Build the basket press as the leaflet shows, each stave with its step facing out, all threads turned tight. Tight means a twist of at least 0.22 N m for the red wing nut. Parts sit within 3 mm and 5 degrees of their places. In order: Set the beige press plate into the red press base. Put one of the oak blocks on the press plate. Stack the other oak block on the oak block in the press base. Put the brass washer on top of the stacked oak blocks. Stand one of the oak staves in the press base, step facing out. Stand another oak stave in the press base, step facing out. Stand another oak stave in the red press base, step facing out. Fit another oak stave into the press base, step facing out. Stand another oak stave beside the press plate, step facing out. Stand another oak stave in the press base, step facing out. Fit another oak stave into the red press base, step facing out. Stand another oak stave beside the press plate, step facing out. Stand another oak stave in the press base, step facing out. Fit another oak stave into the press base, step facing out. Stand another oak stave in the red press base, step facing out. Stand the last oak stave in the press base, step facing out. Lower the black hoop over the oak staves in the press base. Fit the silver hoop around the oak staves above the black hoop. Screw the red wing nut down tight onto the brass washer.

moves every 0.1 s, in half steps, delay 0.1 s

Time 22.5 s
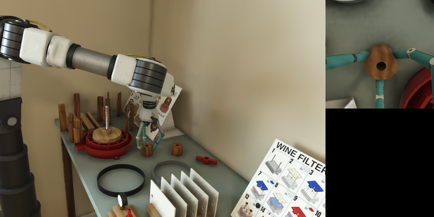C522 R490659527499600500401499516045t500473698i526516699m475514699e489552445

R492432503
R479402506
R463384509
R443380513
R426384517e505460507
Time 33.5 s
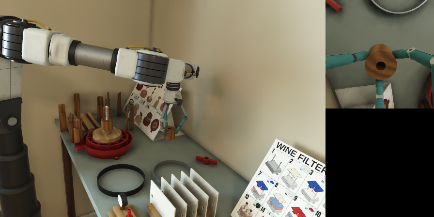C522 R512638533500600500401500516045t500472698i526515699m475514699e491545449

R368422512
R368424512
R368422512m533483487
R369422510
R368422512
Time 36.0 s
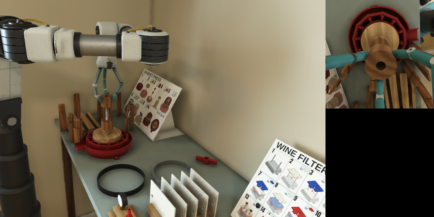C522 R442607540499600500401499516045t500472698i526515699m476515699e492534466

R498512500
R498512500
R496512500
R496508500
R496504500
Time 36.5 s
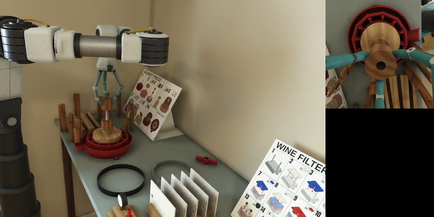C522 R443610540499600500401499516045t500472698i526515699m476515699e492535466

hold
hold
hold
R496526500
R498552500
R498568500
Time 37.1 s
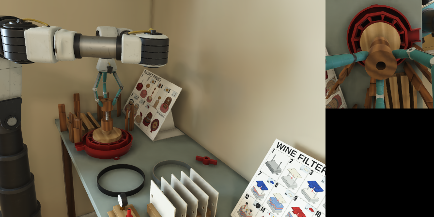C522 R442612540499600500401499516045t500472698i526515699m476515699e492536466

R498562500
R496548500
R496532500t501523494i465480486m534484487
hold
hold
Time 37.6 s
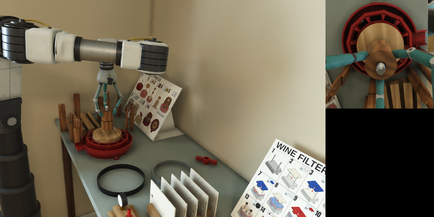C522 R443624540499600500401499516045t500472698i527515699m476515699e491542467

R496500500
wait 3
Rt501521494i472486490m526488491
Rt501510499i476488494m521490495
Rt501481506i505504504m493505504
Rt500454506i534520505m459523505
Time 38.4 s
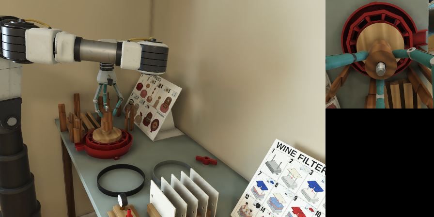C522 R443624540499600500401499516046t500471699i527515699m476515699e491542466

Rt500447503i547528502m450528503
Rt500459496i541524497m457523496
Rt500475495i527515495m476513494
hold
Ri507504498
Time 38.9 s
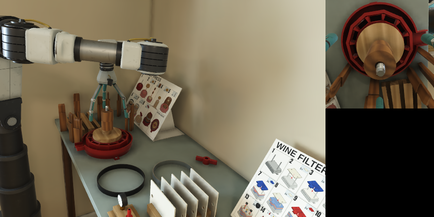C522 R442624540499600500401499516173t500407700i580546701m420546700e491542466

R498492500
R498464500
R502436496
R530428477500496500500e503464450
R563440454500494500500e503464408
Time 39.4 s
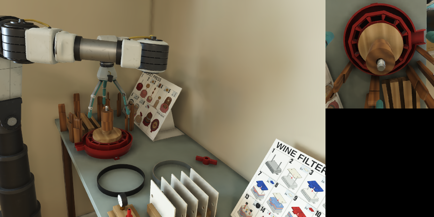C522 R443618539499600500401499516175t500404700i583548699m417548699e491541466

R593470430500488500500
R608494418500484500500t500502500i497498500m503499500
R615508414498480500500t500508500i492496500m507496500
R617514415498478498500t500511500i489494500m510494500
R616516417498476498500t500511500i490494500m510494500
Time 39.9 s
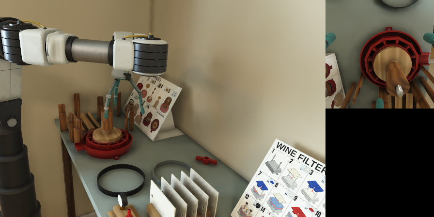C522 R463614525499600500400499506167t500410700i577545700m422545700e491537443

R617516415500474498500t500511500i490494500m510494500e465498384
R615516414500472500500t500511500i490494500m510494500e463496398
R615516414500470498500t500510500i490494500m510494500e463494406
R615518414500470498500t500510500i490494500m510494500
R617516415500468498500t500511500i490494500m510494500
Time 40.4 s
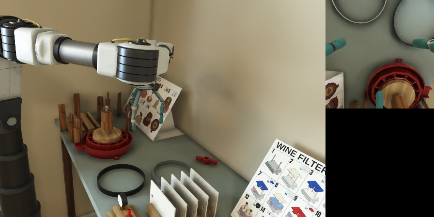C522 R488618508499600500401499487129t500428700i561535700m439535700e484537421

R617516415500468498500t500510500i490494500m510494500
R617514415500468498500t500511500i490494500m510494500
R617514415500468498500t500511500i490494500m510494500
R617514415500468498500t500511500i490494500m510494500
R617516415500468498500t500511499i490494497m510494498
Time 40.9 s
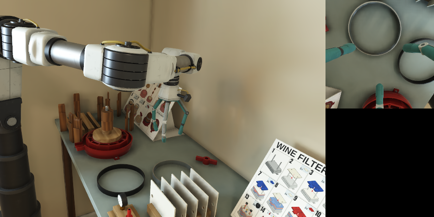C522 R512622490499600500406499465092t500446700i545526699m455526700e478537409

R615518414498470498500t500511495i489494487m511494488
R615522414498470498500t500512485i490494479m510494479
R612530418500472498500t500512475i491495473m509495472
R604550423500474498500t500508479i497499487m503499487
R591574432500476498500t500504487i499499490m502499490
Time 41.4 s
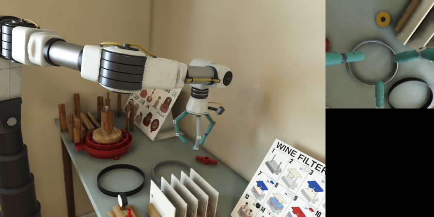C522 R536627473499600500416499446051t500466679i527515673m473515673e477538408

R569602448500478498500t500501500i498499498m502499498e519522536
R548622462500482498500t500506500i492495495m508495494e520528542
R524634478500486498500t500502499i498499500m501499500
R509638489t500507491i495497496m505497496
R500626496t500497495i505503500m496503500
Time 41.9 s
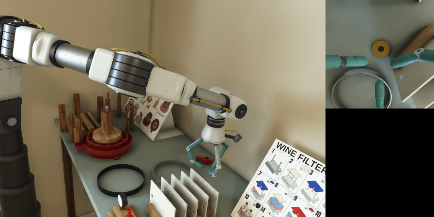C522 R549650464498600500424499435041t500472672i522513668m477513668e481542415

R496606500
R494568499
hold
Rm499500500
R496498502500500498500
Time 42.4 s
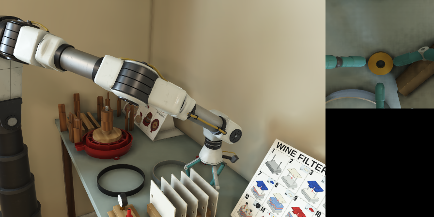C522 R549668463499600500424499435048t500470667i526515667m474515667e483550421

hold
hold
R496506500
R496518498
R496526498
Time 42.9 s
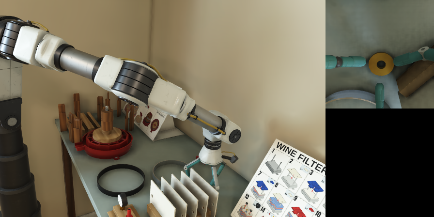C522 R549668463500600500424500435048t500470667i526515667m474515667e483550421

R496528500
R498518500
hold
hold
hold
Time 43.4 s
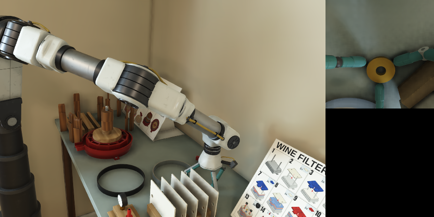C522 R549673463500600500424500435048t500470667i526515667m474515667e483553423

R496498500
R496500500
R496502500t500502501i497499500m502499500
Rt500505501i496498500m504498500
Ri496498500m504498500
Rt500504500i496497500m504498500
Rt500504501i500499500m500500501
Rt500501500i499499499m501499499
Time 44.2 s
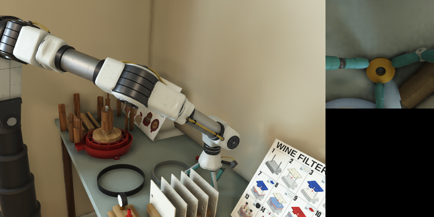C522 R550673463500600500424500435040t500475667i523513668m477513668e483553423

Rt500502499i496498498m504498498
R494504499t500504497i492496496m508496496
Rt500505498i492496497m508495497
hold
R496502500
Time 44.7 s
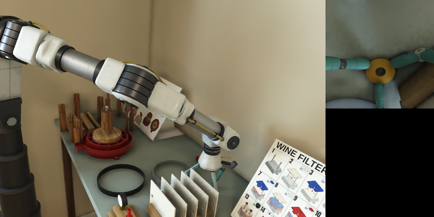C522 R549673463500600500424500435037t500476666i522512666m478513667e483553424

R496504500
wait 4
R496468500
R496436500
R498394500
R494368501
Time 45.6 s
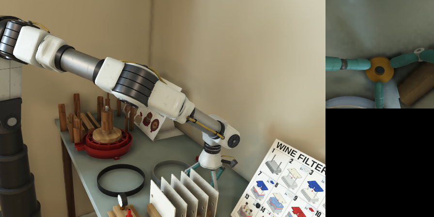C522 R549670463500600500424500435036t500477666i522512667m478511667e483551422

R485356507
R474356516
R453368532
R433384546
R410410562
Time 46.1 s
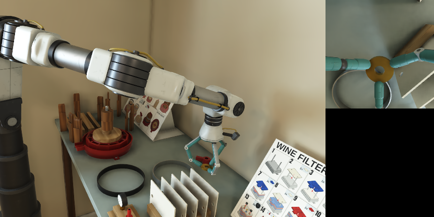C522 R547643465500600500424500435035t500477666i522512667m478511667e479541412

R397432571
R386454578
R382468581
R380476583
R380478583
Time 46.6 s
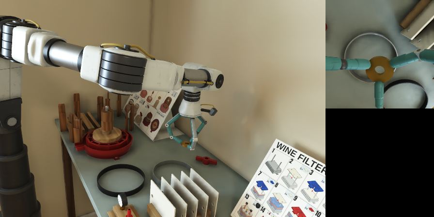C522 R527630479500600500424500435035t500477666i522512667m478511667e477538407

R378478583
R380478583e519498530
R380478583e522496538
R380478583
R380478583
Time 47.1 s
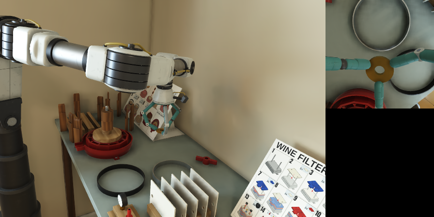C522 R503626497500600500424500435035t500477666i522512667m478511667e480538412

R380478583
R380478583
R380478583
R380478583
R378478583e529500601
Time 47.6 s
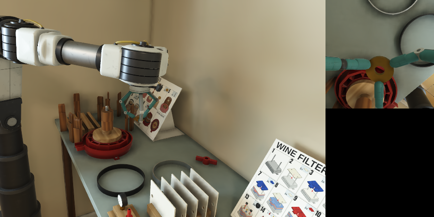C522 R479622514500600500424500435035t500477666i522512667m478511667e486539427

R378478583
R380478581
R382480579
R388484576
R410496560
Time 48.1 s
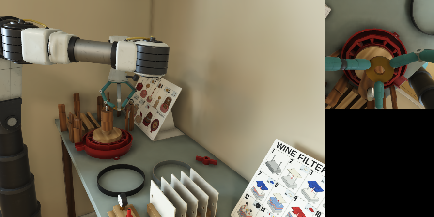C522 R454618531500600500424500435035t500477666i522512667m478511667e491539452

R438508540
R468510519
R485506507
hold
hold
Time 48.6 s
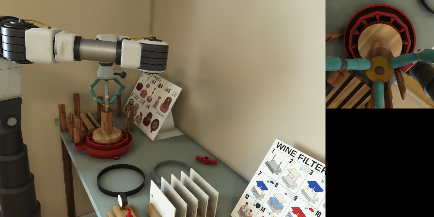C522 R442619539500600500424500435035t500477666i522512667m478511667e491541466

hold
R498500500
R498504498
R498510498
R498512498
R496512500
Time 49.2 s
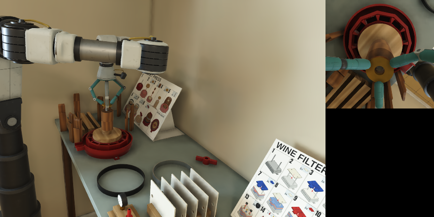C522 R443620539500600500424500435035t500477666i522512667m478511667e491542466

R496512500
R496512500
R496512500
R496512500
R496512500
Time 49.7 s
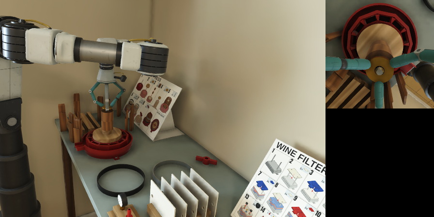C522 R442623539499600500424500435035t500477666i522512667m478511667e491543466

R498512500
R498512500
R498510500
hold
R496498500
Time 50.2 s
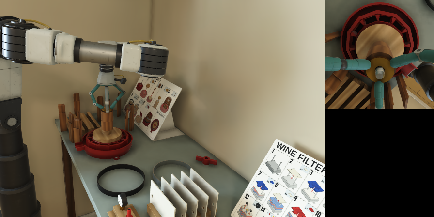C522 R443625539500600500424500435035t500478665i522512667m478512667e491544466

R496496500
hold
hold
hold
hold
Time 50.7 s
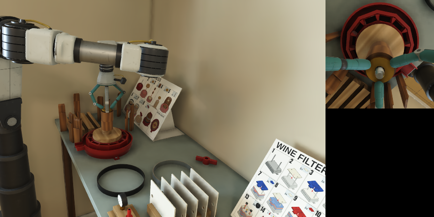C522 R442625539500600500424500435035t500478665i522512667m478511667e491544466

Ri495498498m505498498
Rt500501499i498499499m502499499
Rt500499500i501500500m499500500
Rt500498500i501501500m499501500
Rt500497500i502502500m498501500
Rt500497500i503502500m497502500
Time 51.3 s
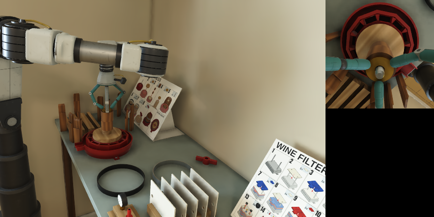C522 R442625539500600500424500435037t500477665i522512667m478512667e491544466

Rt500496501i503502500m497502500
Rt500496501m498502500
R496494500t500497501
R496470500t500498501
R498442500
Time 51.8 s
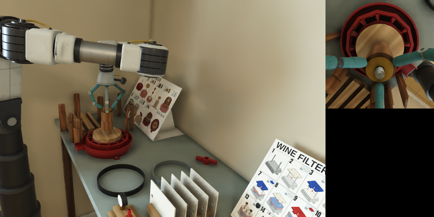C522 R442625539500600500424500435046t500471666i526514667m474514667e491544466

R498422500
R498420500
R496442500
R496466502
hold
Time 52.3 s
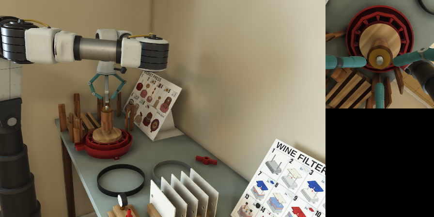C522 R443613539500600500424500435047t500470667i526514667m474514667e492539466

hold
R496498500
hold
hold
hold
R496500500
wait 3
Rt500499501i500501501m500501501
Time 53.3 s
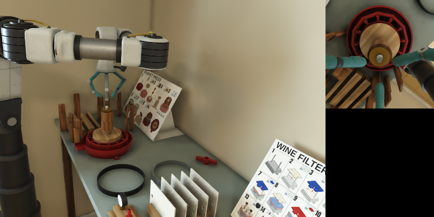C522 R442611539500600500424500435047t500470667i526514667m474514667e492539466

Rt500491510i507504510m493504510
Rt500471525i524514525m476514525
Rt500450529i544525529m457525529
Rt500452520i547527520m453527520
Ri530517507m470517507
Rt500485500i512507500m487507500
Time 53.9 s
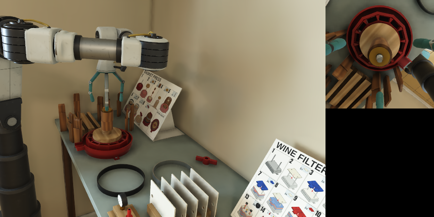C522 R442611539500600500424500435151t500419699i571541699m429541699e492539466

hold
Rm499501500
R492498499498498498500t500503500i497499500m503499500
R469506493498490498500t500510500i492496500m508496500
R441518488500478500500t500512500i489494500m510494500
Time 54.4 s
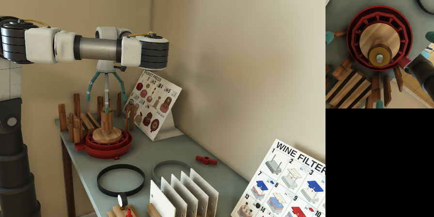C522 R442611539500600500424500435175t500405699i582547699m417548700e492539466

R407530481500462500500t500512500i490494500m510494500
R386538477500446500500t500512500i490494500m510494500e493518558
R372542474500438500500t500512500i490494500m510494500
R372542474500436500500t500512500i490494500m510494500
R390544478500450502500t500512500i490494500m510494500
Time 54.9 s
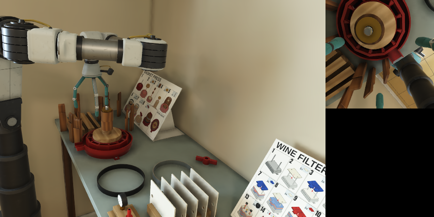C522 R425618536500600500445500417138t500426700i565538699m434538700e490541477

R417542482500466502500t500512500i490494500m510494500
R449532489t500512500i490494500m510494500
Rt500512500i490494500m510494500
R490506497500498500500t500512500i490494500m510494500
Rt500512500i490494500m510494500
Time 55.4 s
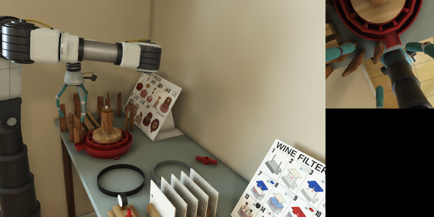C522 R409625532500600499466499406100t500446700i549528699m450528700e486547490

Rt500512500i490494500m511494500
Rt500512500i490494500m511494500
Rt500512500i490494500m511494500
Rt500512500i490494500m510494500
Rt500512500i490494500m511494500
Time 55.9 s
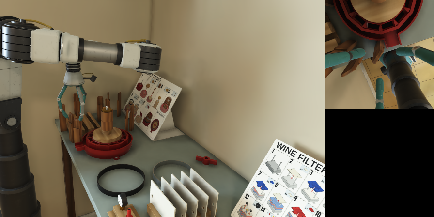C522 R409626532500600499467499406062t500465700i533519699m467519700e486547490

Rt500505500i490494500m511494500
Rt500505500i496498500m505497500
Ri496498500m504497500
Rt500505499i495497499m505497499
Rt500513496i483490495m517490495
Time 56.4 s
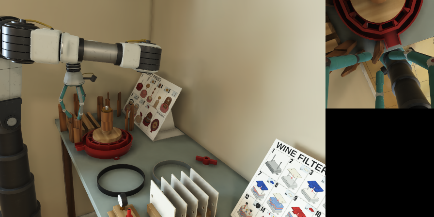C522 R409625532500600499467499406035t500478700i522513699m479512700e486547490

Rt500499500i499499500m501500500
R496510500t500496501m496503501
R496528500500502500500i508505503
R496546500
R496554500i500501500
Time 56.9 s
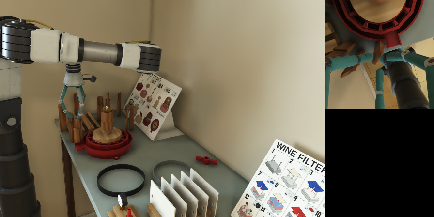C522 R409627532500600499466499406029t500479699i518510699m483510699e486548490

R496546500t500504501i496497500m503498501
hold
Rt500505500i496497500m504498500
Rt500506500i495498500m505497500
Rt500506500i495498500m505497500
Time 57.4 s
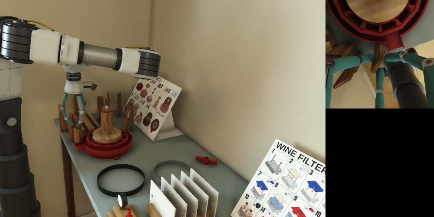C522 R409635532500600499466499406022t500483700i515508699m485509700e485553489

Rt500505500i496498500m504497500
Rt500501500i496497500m505497500
Ri495497499m500499499
Ri495496499
Rt500501499i495496499
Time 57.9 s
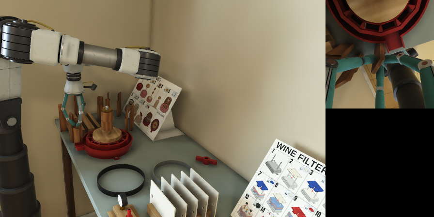C522 R409635532500600499466499406011t500487700i509506700m490506700e485553489

Rt500506498i496497498m506496498
Rt500511496i491494496m512493496
Rt500516494i487491493m516490494
Ri488489494m512491495
R498478500m510491495
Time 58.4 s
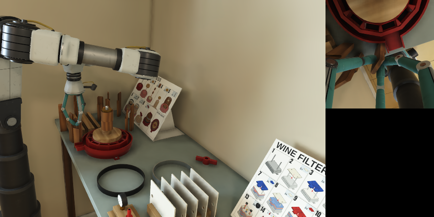C522 R409635532500600499466499406005t500488699i505505699m495505698e485553489

R498446500t500513496m509490496e504466498
R502408500500492500500i490488495e513442491
R510380497502476500500e516426477
R535376489502460500500e523420444
R566388480502446500500
